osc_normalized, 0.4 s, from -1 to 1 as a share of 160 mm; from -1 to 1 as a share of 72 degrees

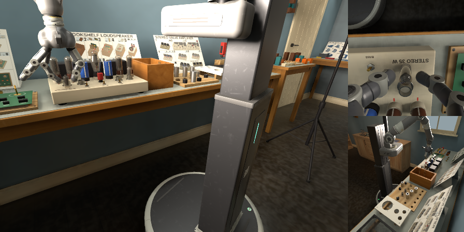R 483 349 926, 0 0 -100, 35 94 0, 33, tips 0 -29 176, 30 125 157, 0 27 178, -30 122 159. Base. Camera -288 625 1086, 57 -71 -41, -77 -64 4

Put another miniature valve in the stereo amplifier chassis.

[0.000, 0.002, -0.013, 0.000, 0.000, 0.000, 0.77, 0.000, 0.063, 0.001, 0.000, 0.000, 0.000, 0.000, -0.057, 0.001, 0.000, -0.005, 0.006, 0.000, 0.000, 0.000]
